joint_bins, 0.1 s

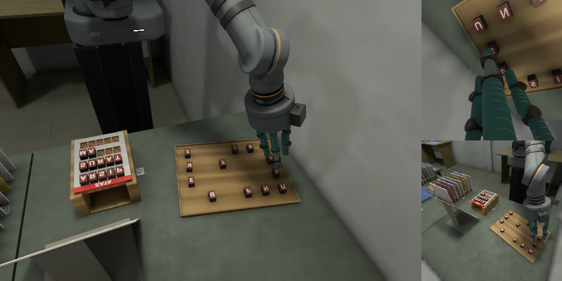R joints -15 -13 62 64 7 51 -4, 657 358 77, 7 31 -95, 10 -95 -30, 38. Torso joints 764. Camera 1000 28 562, -65 27 -71, 34 94 5

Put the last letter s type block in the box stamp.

127 130 132 126 136 125 138 77 128
